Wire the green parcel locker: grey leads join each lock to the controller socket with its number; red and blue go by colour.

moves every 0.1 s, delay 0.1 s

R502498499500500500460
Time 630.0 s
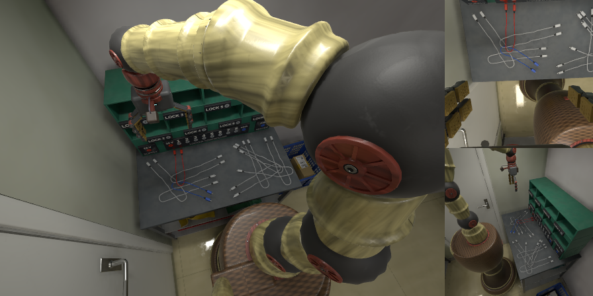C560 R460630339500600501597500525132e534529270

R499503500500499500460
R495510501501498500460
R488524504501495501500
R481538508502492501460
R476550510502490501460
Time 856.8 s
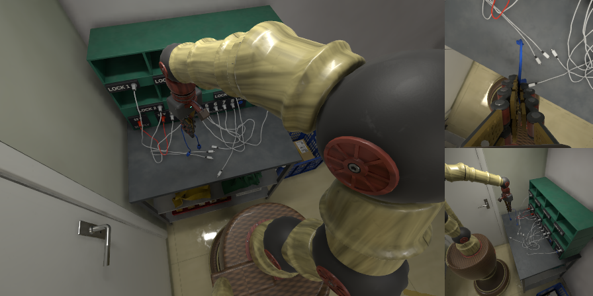C560 R478642349495600504565500576001e537532270

R551489499500470499500
R552495503500471499500
R552501506500472499500
R552507507500475499500
R551512507500478499500
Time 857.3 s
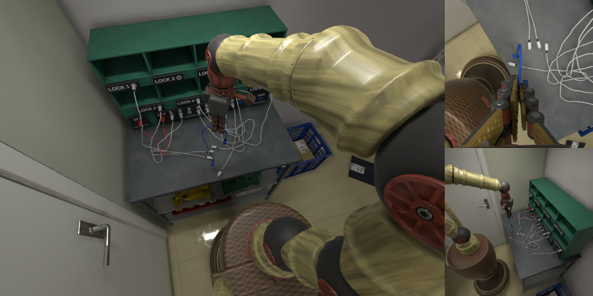C560 R503639350493600502519500598001e545531260

R550516508500480499500
R548520510500482499500
R546522513500486499500
R545522517501489499500
R544522520501491499500
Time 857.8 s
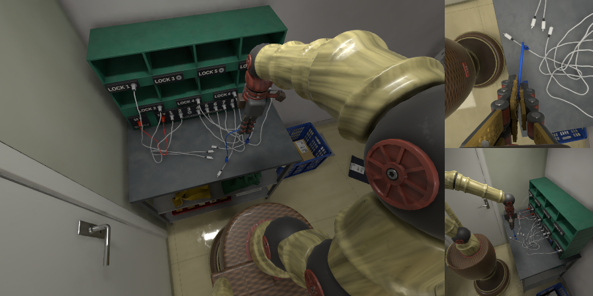C560 R527649355493600499488500599001e545532263

R544522521501491499500
R543524520501491499500
R542525519501492499500
R540526516500493499500
R539527513500494498500
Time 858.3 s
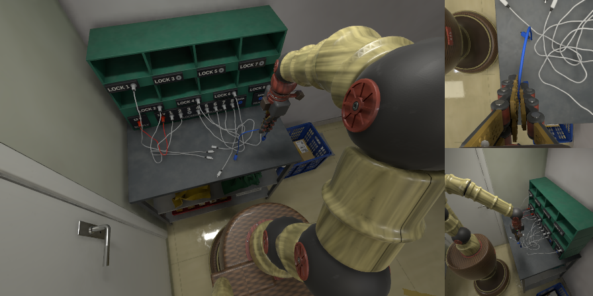C560 R550663365493600498472500596001e547535280

R538528511501495498500
R537529510501496499500
R536530509501497499500
R535530509501496499500
R535531508501496499500
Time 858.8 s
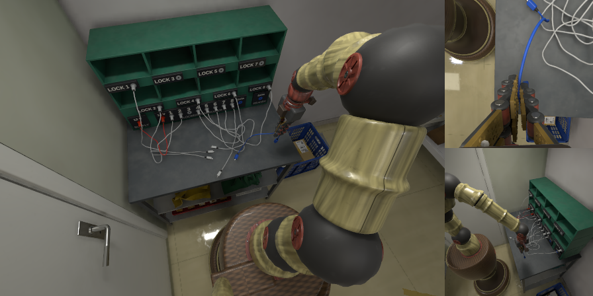C560 R567677370494600498465500594001e552540292

R535530508501496499500
R534530507501497499500
R530529506500497499500
R517526502500498499500
R504523499
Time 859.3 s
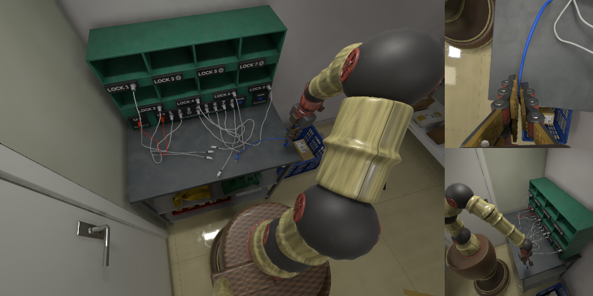C560 R583692374495600498459500591001e561548305

R494520496
R490520494
R489519494
R489519494
R488518494
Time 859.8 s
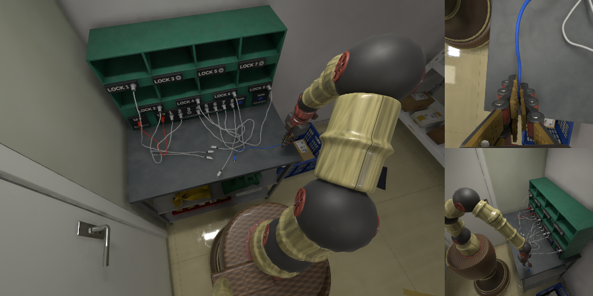C560 R580703372495600498459500591001e563553310

R488518493
R488518493
R488518493
R489515494
R491512494501499500525
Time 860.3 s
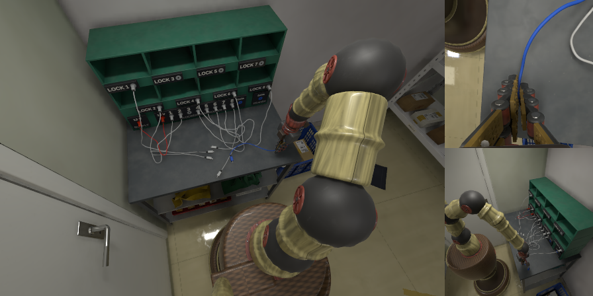C560 R574714369495600498459500591001e562557315

R494507496
hold
hold
hold
hold
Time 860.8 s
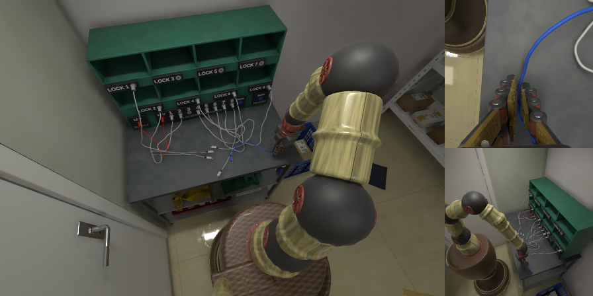C560 R572717368496600499458499591008e561559316

hold
hold
R500497499
R500491499
R500482499
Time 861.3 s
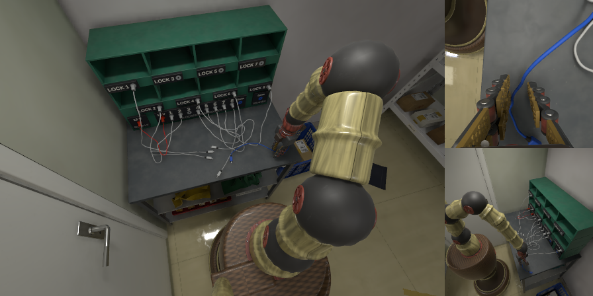C560 R572716368495600499458499591026e561559316

R499469499
R497459497
R494455496
R492456496
R491466496
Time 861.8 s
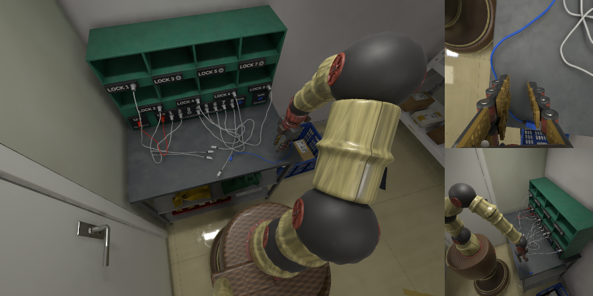C560 R571699368496600499458499591026e558550306

R493476497
R496489497
R499495499
hold
hold
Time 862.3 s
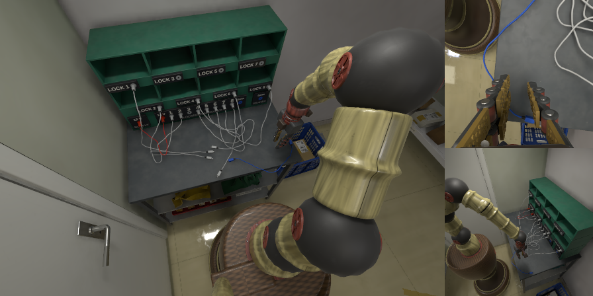C560 R568691367496600499458499591026e555545299

hold
hold
R499499498
R498499498
hold
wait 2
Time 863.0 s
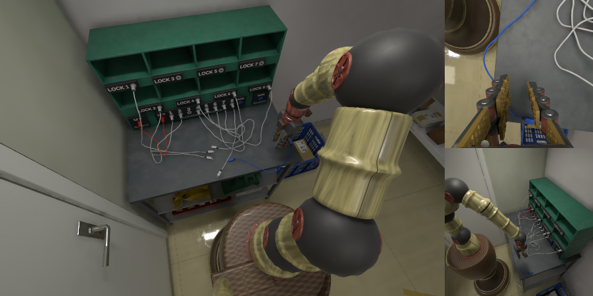C560 R568691367495600499458499591026e555545299

R502499501500505501500
R505500503499511501500
R511501507499520501500
R516502511499528502500
R520503514500534502500
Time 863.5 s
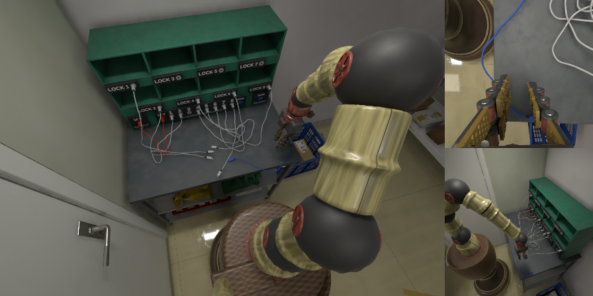C560 R570691368494600499472500596026e557546301

R521504514500536502500
R520503514500537502500
R520503514501537502500
R521503515502537502500
R521503515502537502500
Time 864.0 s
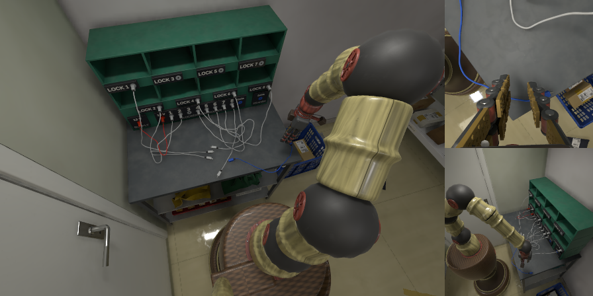C560 R581694376490599504535500594026e563549306

R521503515502537502500
R520503515502537501500
R519505513502537501500
R516507512502536500500
R512511507502535500500
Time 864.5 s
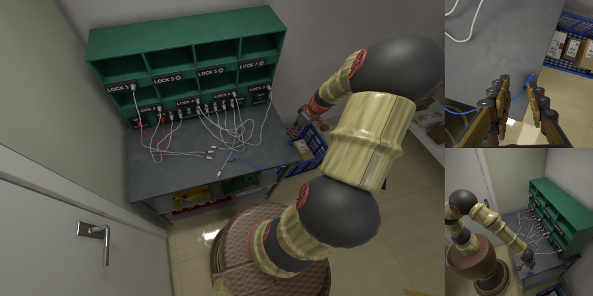C560 R591697384492599513585500552026e568552309

R507514503503532500500
R503512500503524500500
R500508499502516500500
R500503499501508500500
hold
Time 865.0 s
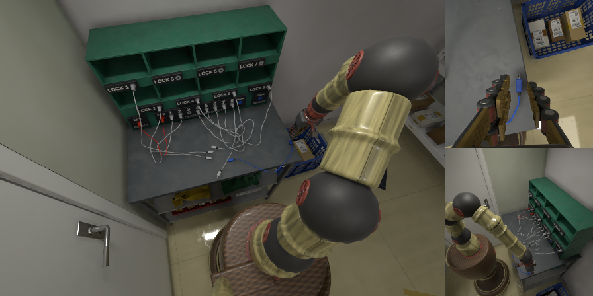C560 R595703387499598519600500506026e569554312

hold
R499498499
hold
hold
R499498499
hold
R499498499
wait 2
R499505495499500499500
R499513492498501499500
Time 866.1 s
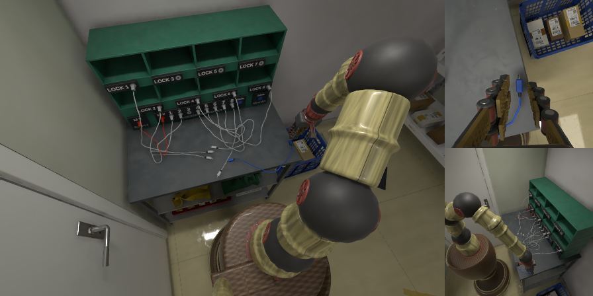C560 R595703387499598520600500504026e569555312

R499522488497501499500
R500525488497501499500
R500524490498501500500
R500519494
R500515497
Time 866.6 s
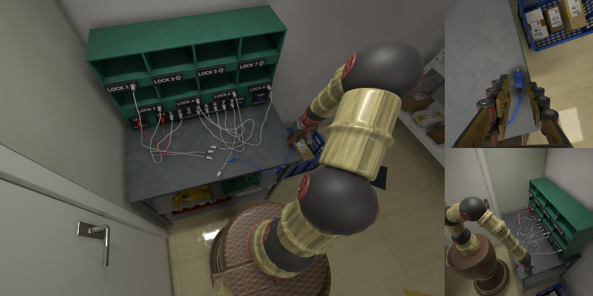C560 R595714382500599515600499502026e571560317

R499512498500500500474
R499507498
hold
hold
R500498499
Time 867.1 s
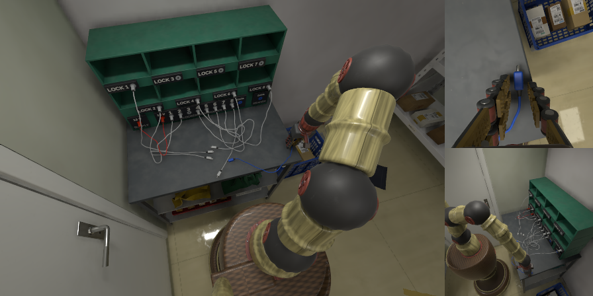C560 R595720382500599515600500502024e573563320

hold
hold
hold
hold
hold
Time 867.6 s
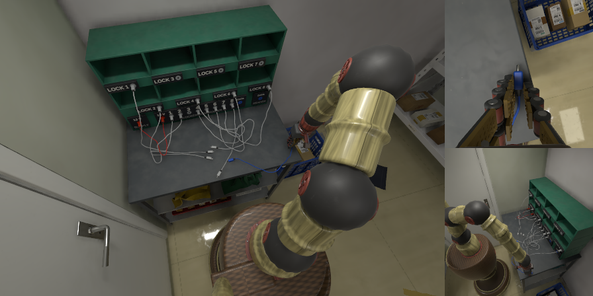C560 R595720382500599515600500502012e573563320

R499497499
R498490499
R496480500
R488464502501498500500
R478452504501496500500
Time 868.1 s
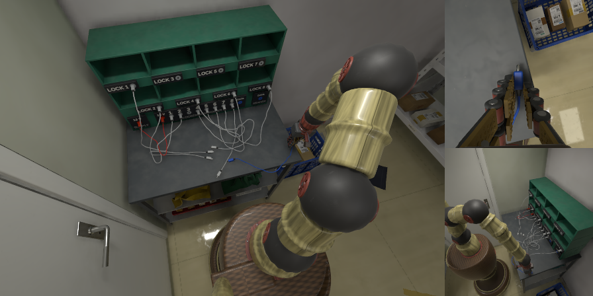C560 R595717382500599515600500502012e571561318

R466447507502495500500
R457452510502494500500
R447467513502494500500
R440481516501494501500
R436491517501495502500
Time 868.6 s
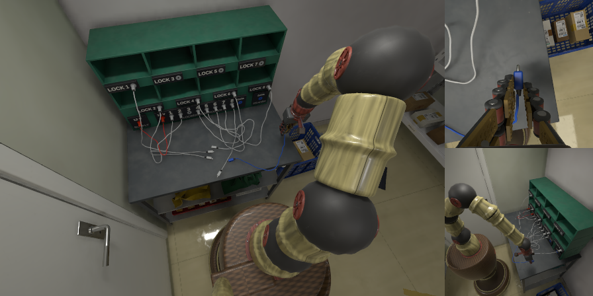C560 R574694388500598519599498512012e556548308

R436494520502495502500
R440498526503494501500
R445502535503494501500
R455507546502494502500
R465510554502495502500
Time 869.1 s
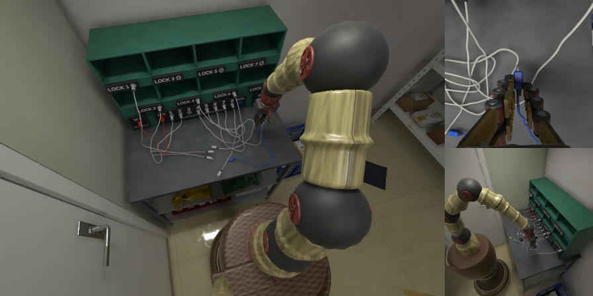C560 R544693402497598521598498521012e545552316

R475508558
R482505555502499501500
R488508542
R493515526
R497518513
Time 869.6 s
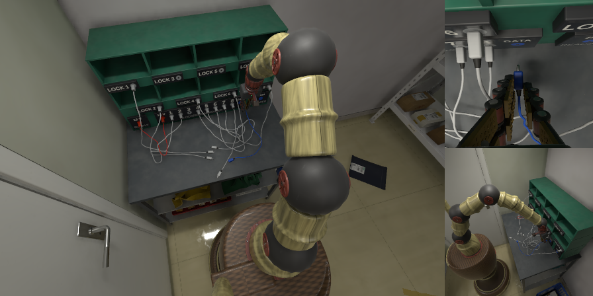C560 R534697425495597522597500525012e542562330

R499517505
R500510501
hold
hold
hold
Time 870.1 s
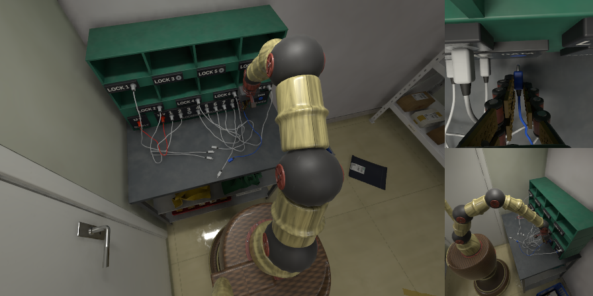C560 R533704429495597523597500525012e541567335

hold
hold
R501499499
R502499499
hold
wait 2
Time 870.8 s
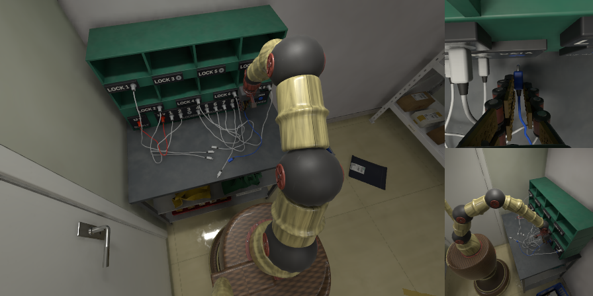C560 R534704429495597523597500525012e541567335

R500498501
R499498503501499500500
R498497504502498501500
R498497505
R499497505
R499498505
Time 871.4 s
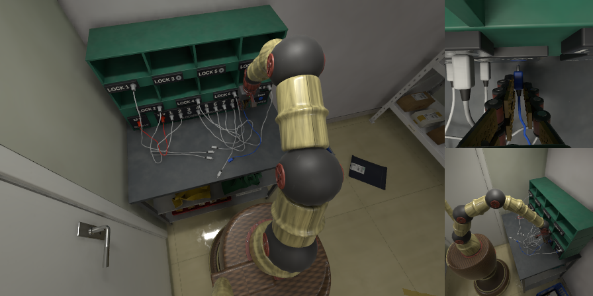C560 R533704431494597524597500526012e542568335

R499498505
R498498505
R498497506
R498496507
R498496508
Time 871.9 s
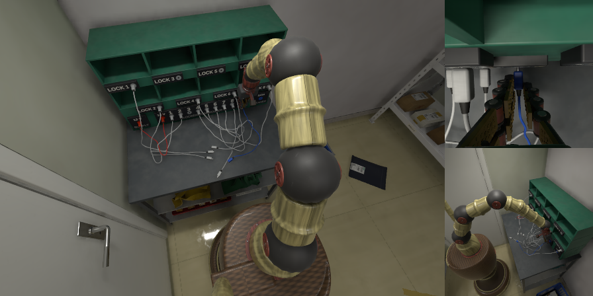C560 R532704434494597524596500526012e541569337

R497496509
R497496510
R497495510
R497495513
R496495515
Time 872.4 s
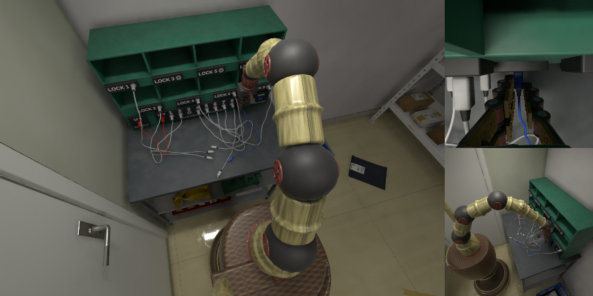C560 R532704436494597522596500526012e541571340

R500499500501500500500
R500498500503500500500
hold
hold
hold
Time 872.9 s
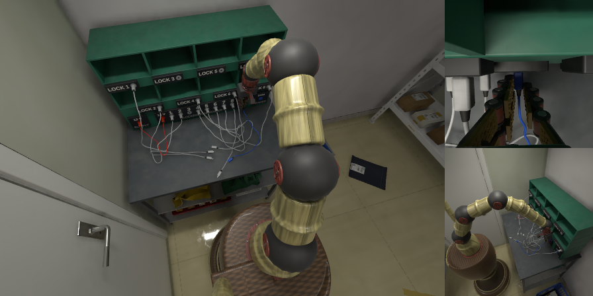C560 R532704435494597523596500527012e541570339

hold
R500496499502500501500
R500496497
hold
hold
R500497498
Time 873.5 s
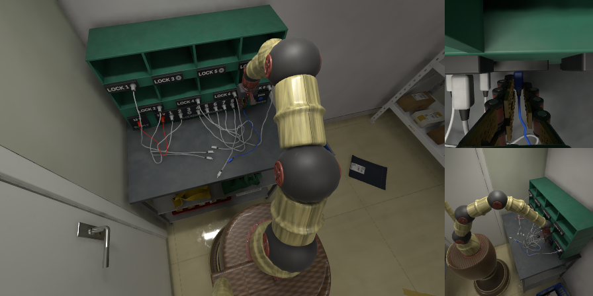C560 R532704434493597524596500527012e541569337

hold
hold
hold
R500497498500500500513
hold
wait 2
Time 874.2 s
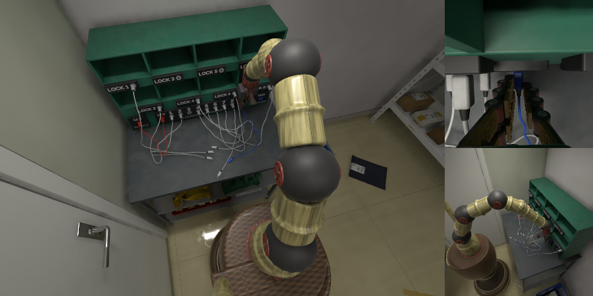C560 R532704434493597524596500527013e541569337

hold
hold
hold
R502493494501500500500
R503485488
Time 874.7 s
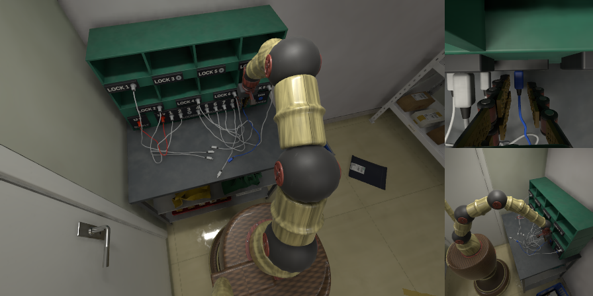C560 R532704434493597524596500527025e541570337

R505480481501497500500
R506481476500494500500
R508488468499484500500
R509494460498473500500
R510498453498466500500
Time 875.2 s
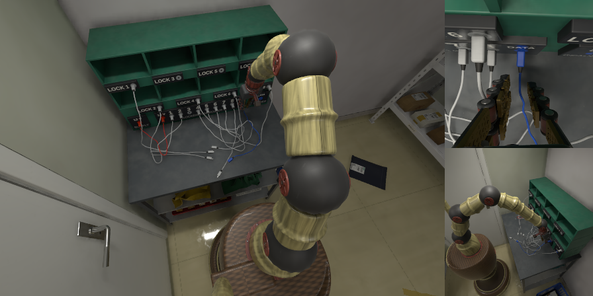C560 R535697422490597523591499542025e545560327

R509498450499463499500
R503498449499461499500
R495498452499460499500
R484498457499460499500
R473498461499461499500
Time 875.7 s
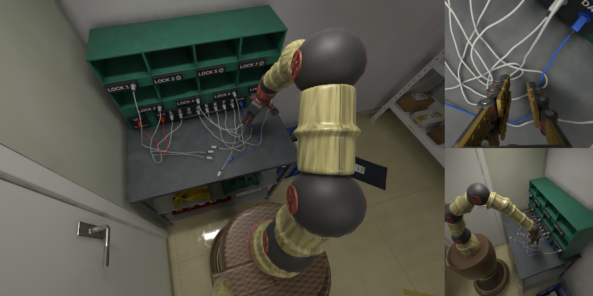C560 R537697401481597513552499586025e547555318

R466498461499461498500
R465497461499461498500
R470497458500461499500
R475497455500461499500
R481498453500461499500
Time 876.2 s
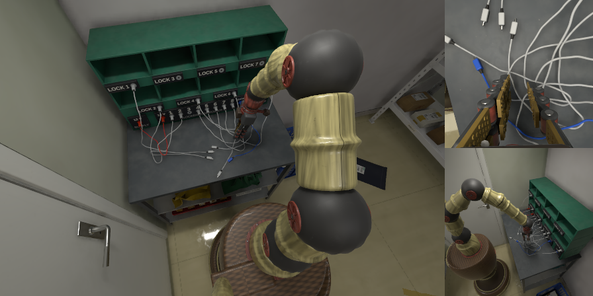C560 R520696378480598497478498598025e540551308

R485499453500463499500
R491503461499471500500
R494507474499480500500
R498513486499489500500
R499517494
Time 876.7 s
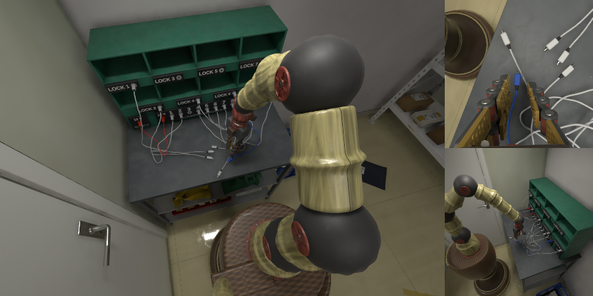C560 R514698361486598489434499575025e537549304

R501512498
R501504499
hold
hold
R503505501503503498497
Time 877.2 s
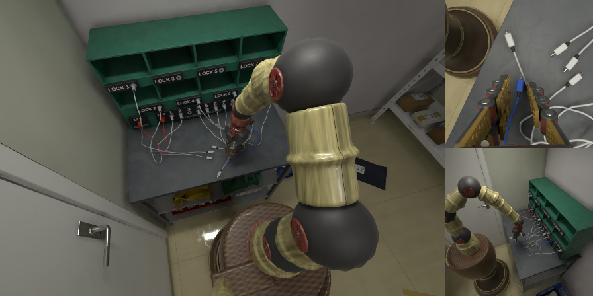C560 R514703359486598488431499573025e536551306

R505510503504506496500
R504509502503505497500
R502504502502503498500
R505510502505507495500
R507520504507511491500
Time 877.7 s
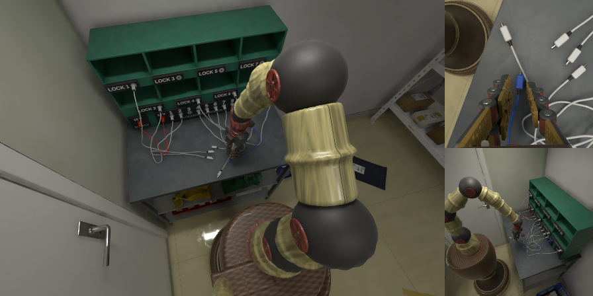C560 R515707360490599493436499577022e535552306

R506523503506509493500
R503520503503505496500
R502516501
R502512500501500500478
R502507499
